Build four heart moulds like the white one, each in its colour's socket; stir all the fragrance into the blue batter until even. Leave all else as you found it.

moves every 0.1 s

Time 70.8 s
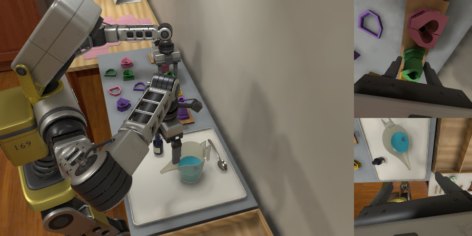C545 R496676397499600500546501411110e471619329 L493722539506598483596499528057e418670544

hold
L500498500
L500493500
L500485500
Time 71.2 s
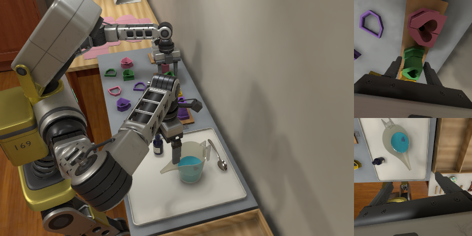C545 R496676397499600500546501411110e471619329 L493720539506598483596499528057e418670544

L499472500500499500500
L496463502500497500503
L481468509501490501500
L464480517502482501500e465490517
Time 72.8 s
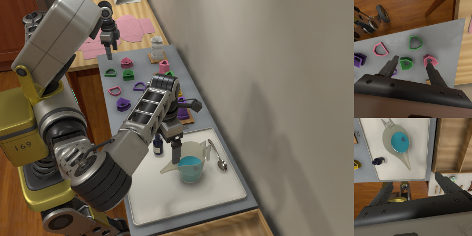C545 R496676397499600500546501411110e471620329 L424710569501600500510500600073e357662548

L477515510500489502500
L491514504500496501500
L498509501
L500503500
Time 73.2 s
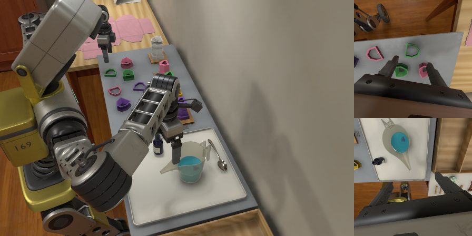C545 R496676397499600500546501411110e471620329 L420715571500600500503500600073e353662546

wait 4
L501500500
hold
hold
hold
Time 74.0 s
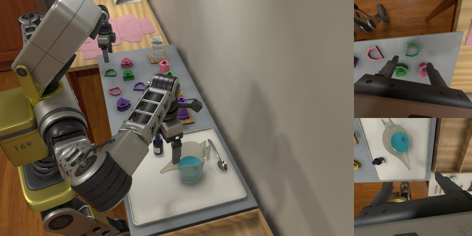C545 R496676397499600500546501411110e471620329 L420715571500600500503500600073e353662546

L500507499500499500500
L499515498
L499527498500499500500
L500537500
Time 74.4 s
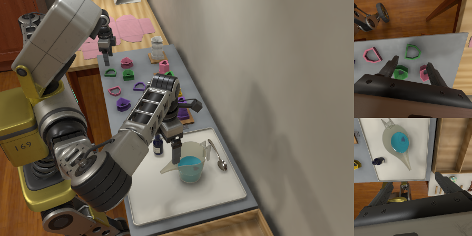C545 R496676397499600500546501411110e471620329 L420721570500600500502500600073e353662546

L500539500
L500534500
L500524500
L499516500501500500460
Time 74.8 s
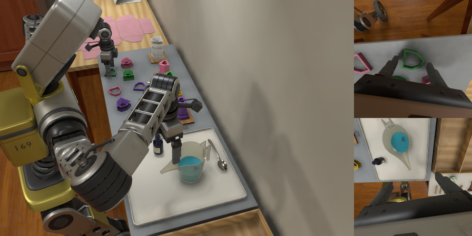C545 R496676397499600500546501411110e470620329 L420736570500600500502500600073e354664547

L500508500501500500460
L500502500500500500460
L500502500499500500490
L500500500500500500490
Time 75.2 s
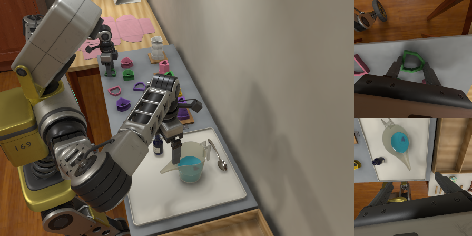C545 R496676397499600500546501411110e471620329 L420737570500600500502500600053e355664547

L500495500500500500490
L500487500
L501474499500499499500
L503463498500498500500
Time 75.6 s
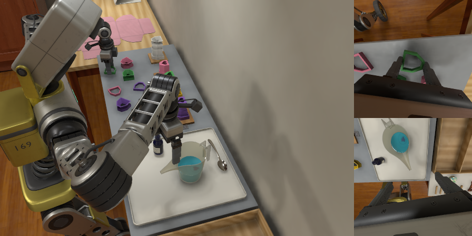C545 R496676397499600500546501411110e471620329 L420732570500600501501499600053e353663546

L506456497500496500500
L510455495500493500500
L517457492499488500500e514496505
L524461489499483501500e522497509
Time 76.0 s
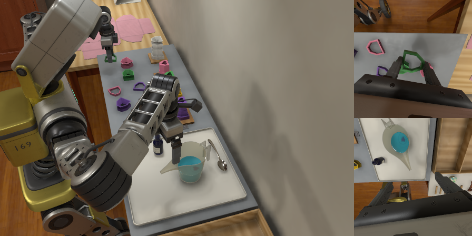C545 R496676397499600500546501411110e471619329 L425712568501600500490500599053e356662547

L532469485500476501500e530499511
L538478482500471500500e536500511
L543487480500468500500e540500510
L546494479500466500500e543500507
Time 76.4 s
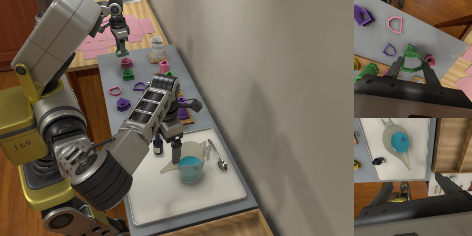C545 R496676397499600500546501411110e471619329 L438702562500600500456500590053e371661552

L547498479500465500500e545500504
L547499478500465499500
L546500478500465499500
L546499478500465500500
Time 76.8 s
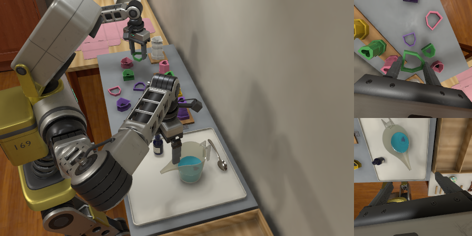C545 R496676397499600500546501411110e471619329 L459701553500600500417500556053e391661552

L546499478500466500500
L546500479501466499500
L544503480501467499500
Re500500501 L541506481500470499500e538498484
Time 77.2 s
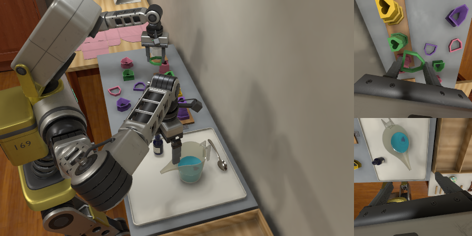C545 R496676397499600500546501411110e471619329 L481702543500600500400500502053e411661547

L535512484500474499500
L527517487500479499500
L516519492500488500500
L506515498500496500500
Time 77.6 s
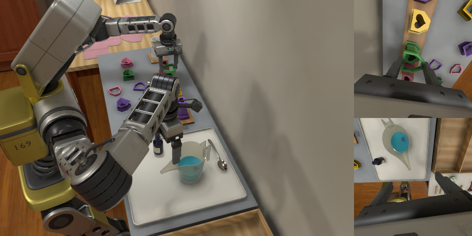C545 R496676397499600500546501411110e471619329 L494708537500600500404500472053e422663542

L500508500
L499503500
hold
hold
L499504500
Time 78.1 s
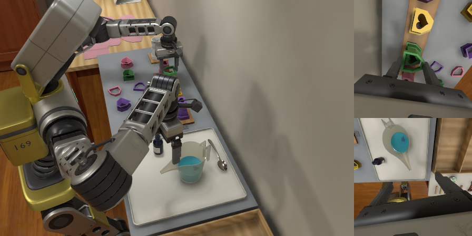C545 R496676397499600500546501411110e471619329 L494710537500600500404500471053e422664542

L499509500
L499512500
L499513500
L499519500
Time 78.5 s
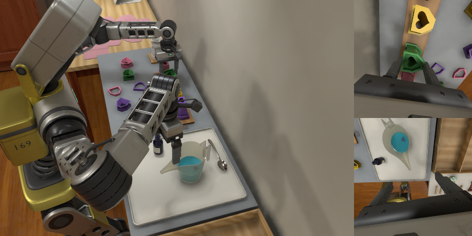C545 R496676397499600500546501411110e471619329 L493715537500600500404500471053e422666542

L500523500
L500520501
L500513500
L500507500
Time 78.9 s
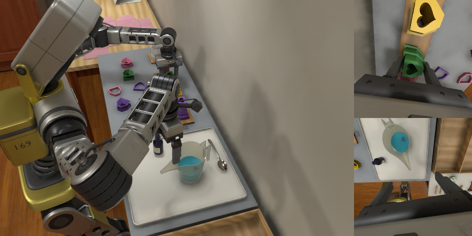C545 R496676397499600500546501411110e471619329 L493723537500600500404500471053e421670542

hold
hold
L500503500500500500516
hold
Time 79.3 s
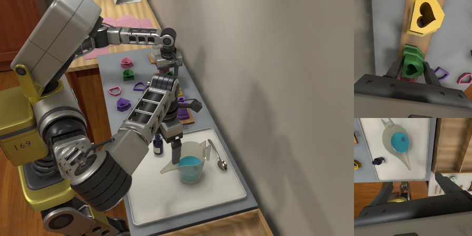C545 R496676397499600500546501411110e471619329 L493723537500600500404500471058e422670542

hold
hold
L500498500
L500493500
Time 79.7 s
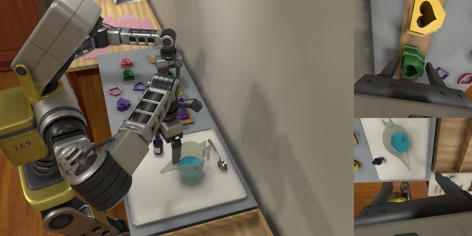C545 R496676397499600500546501411110e471619329 L493724537500600500404500471069e421671542

L500485500
L500473500e501485501
L496465500501502500500e498482503
L480469499502512500500e482486511
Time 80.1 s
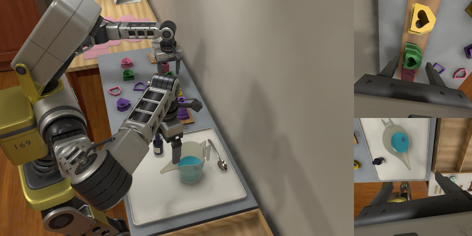C545 R496676397499600500546501411110e471619329 L493713537500600501404500472069e421665542

L463479499503522501503e468492517
L453488499503528501500e458495519
L450495498503531500500
L449500498504532500500
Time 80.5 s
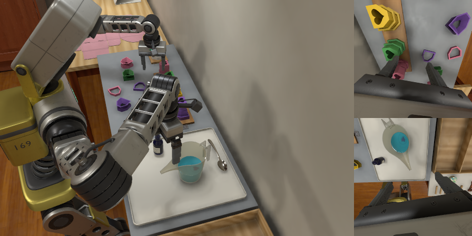C545 R496676397499600500546501411110e471619329 L474707536502600505401501511072e404663550

L448501498504532500500
L448502498503532499500
L449503498503531499500
L451504497503530498503
